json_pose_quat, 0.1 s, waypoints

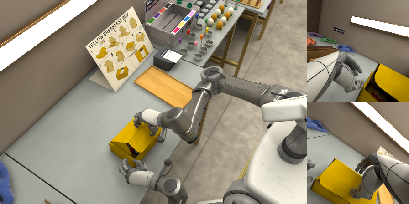R 554 29 973, 19 0 -98, 98 1 19, 55, tips 13 15 134, 26 86 135, 7 86 135, -11 43 71. L 520 164 914, 74 -42 -53, -58 -80 -17, 20, tips 16 -32 134, 26 -69 135, 7 -69 135, -11 -43 71. Base. Camera 130 511 1969, 38 -49 -78, -79 -62 0
{"right": {"position": [0.554, 0.029, 0.973], "rotation": [0.066, 0.701, 0.707, 0.067], "gripper": 0.055, "thumb": [0.013, 0.015, 0.134], "index": [0.026, 0.086, 0.135], "middle": [0.007, 0.086, 0.135], "ring": [-0.011, 0.043, 0.071]}, "left": {"position": [0.520, 0.164, 0.914], "rotation": [0.077, 0.817, -0.310, 0.480], "gripper": 0.020, "thumb": [0.016, -0.032, 0.134], "index": [0.026, -0.069, 0.135], "middle": [0.007, -0.069, 0.135], "ring": [-0.011, -0.043, 0.071]}, "base": [0.000, 0.000, 0.000]}

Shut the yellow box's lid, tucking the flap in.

{"right": {"position": [0.553, 0.029, 0.973], "rotation": [0.072, 0.700, 0.706, 0.073], "gripper": 0.054, "thumb": [0.013, 0.015, 0.133]}, "left": {"position": [0.519, 0.167, 0.914], "rotation": [0.084, 0.811, -0.328, 0.477], "thumb": [0.015, -0.032, 0.134], "index": [0.026, -0.069, 0.136], "ring": [-0.011, -0.044, 0.071]}, "base": [0.000, 0.001, 0.000]}
